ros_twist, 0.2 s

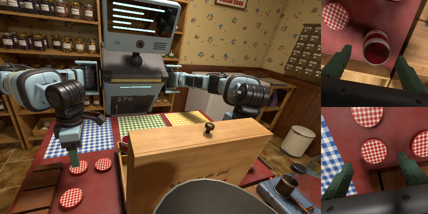R 542 -262 77, 0 0 -100, 100 1 0, 76. L 664 252 110, 0 -1 -100, 100 1 0, 76. Base. Camera 978 -168 468, -83 34 -45, 32 94 11

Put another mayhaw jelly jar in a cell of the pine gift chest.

right_twist: {linear: {x: 0.000, y: 0.000, z: 0.000}, angular: {x: 0.00, y: 0.00, z: 0.00}}
right_gripper: {position: 0.076}
left_twist: {linear: {x: 0.009, y: -0.009, z: -0.047}, angular: {x: 0.01, y: -0.02, z: 0.00}}
left_gripper: {position: 0.076}
cmd_vel: {linear: {x: 0.000, y: 0.000}, angular: {z: 0.00}}
